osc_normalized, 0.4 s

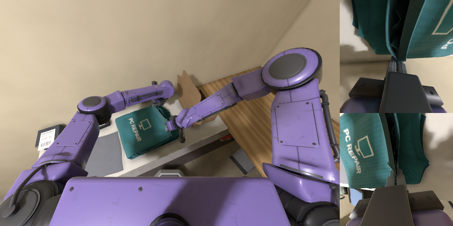R 403 11 91, 16 42 -89, 43 -84 -32, 8. L 582 107 91, 17 43 -89, -43 84 32, 7. Base. Head 0 58. Camera 119 0 719, 53 0 -85, 0 -100 0

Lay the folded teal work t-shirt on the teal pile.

[0.006, -0.014, -0.080, 0.032, 0.015, 0.000, 0.83, 0.007, -0.014, -0.080, 0.022, 0.008, 0.002, 0.90, 0.000, 0.000, 0.000, 0.000, 0.000]
